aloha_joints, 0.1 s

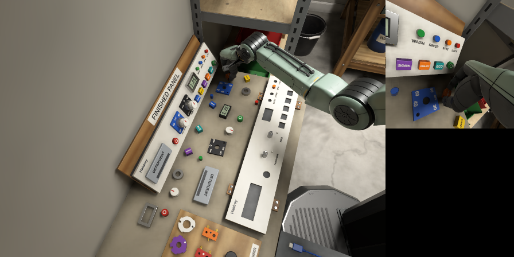R joints 52 30 60 -10 -54 16, 500 -559 874, 0 0 -100, 41 -91 0, 8, tips 19 36 148, 21 75 150, 8 52 86, -14 48 76. Torso joints 763. Camera 562 160 1646, 10 -51 -85, -99 -2 -10
[0.913, 0.520, 1.043, -0.173, -0.940, 0.287, 0.07, 0.019, 0.036, 0.148, 0.021, 0.075, 0.150, 0.008, 0.052, 0.086, -0.014, 0.048, 0.076, 0.763]

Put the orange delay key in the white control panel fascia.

[0.912, 0.511, 1.087, -0.179, -0.976, 0.297, 0.00, 0.020, 0.046, 0.146, 0.023, 0.065, 0.147, 0.008, 0.052, 0.082, -0.014, 0.048, 0.073, 0.763]
